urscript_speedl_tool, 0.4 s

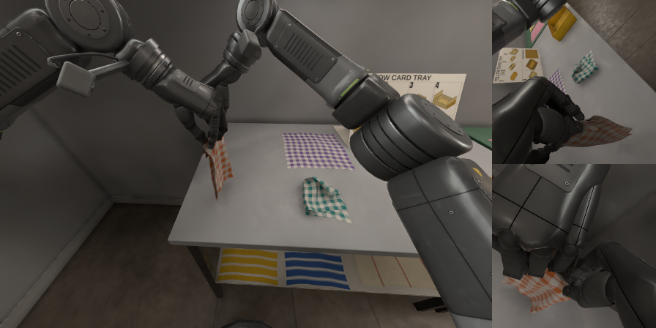R -77 196 382, 1 100 0, -100 1 5, 0, tips 16 38 125, 22 54 127, 8 53 127, -12 47 122, -27 49 109. L -81 193 293, 1 98 20, -100 0 5, 0, tips 13 -39 125, 22 -52 126, 3 -53 126, -13 -47 122, -27 -49 109. Base. Head 3 32. Camera 1274, 0 66 75, 100 1 0

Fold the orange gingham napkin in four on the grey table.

speedl(in_tool([0.002, -0.002, -0.010, 0.00, 0.00, 0.00]), a=5) # right
rq_move(255) # right
set_thumb([0.000, 0.000, 0.000]) # right
set_index([0.000, 0.000, 0.000]) # right
set_middle([0.000, 0.000, 0.000]) # right
set_ring([0.000, 0.000, 0.000]) # right
set_little([0.000, 0.000, 0.000]) # right
speedl(in_tool([-0.002, -0.001, -0.009, 0.00, 0.00, 0.00]), a=5) # left
rq_move(255) # left
set_thumb([0.000, 0.000, 0.000]) # left
set_index([0.000, 0.000, 0.000]) # left
set_middle([0.000, 0.000, 0.000]) # left
set_ring([0.000, 0.000, 0.000]) # left
set_little([0.000, 0.000, 0.000]) # left
set_base([0.000, 0.000, 0.000])
set_head([0.00, 0.00])
